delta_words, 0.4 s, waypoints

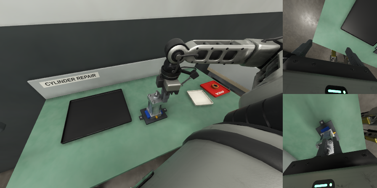R 105 320 297, 0 100 0, 12 0 -99, 20. L -409 223 77, 0 100 0, 84 0 54, 110. Base. Head -33 45. Camera 476, 0 71 71, 100 0 0

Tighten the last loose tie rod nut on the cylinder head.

R away 2 ccw 27 close 20 L right 0 B500500500 E501500
